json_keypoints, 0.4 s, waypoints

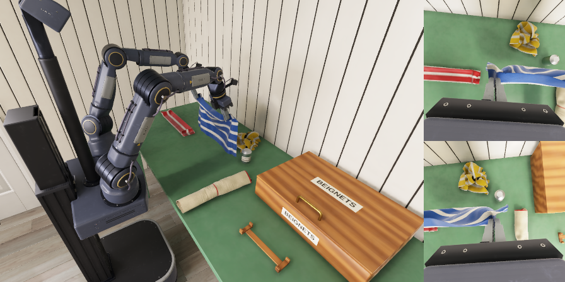R 591 -138 296, 34 0 -94, 0 -100 0, 3. L 591 165 296, 34 0 -94, 0 -100 0, 3. Base. Camera 22 -934 794, 44 71 -55, 85 -53 -1
{"right": {"points": [550.3, -138.6, 409.2, 591.4, -126.9, 296.5, 591.4, -149.6, 296.4]}, "left": {"points": [549.8, 165.0, 409.3, 590.7, 153.3, 296.5, 590.7, 175.9, 296.4]}, "base": [0.0, 0.0, 0.000]}

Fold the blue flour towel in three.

{"right": {"points": [551.5, -138.6, 459.6, 591.4, -126.7, 346.5, 591.4, -149.7, 346.4]}, "left": {"points": [550.7, 164.8, 459.6, 590.7, 152.9, 346.5, 590.7, 176.2, 346.4]}, "base": [0.1, 0.2, 0.000]}
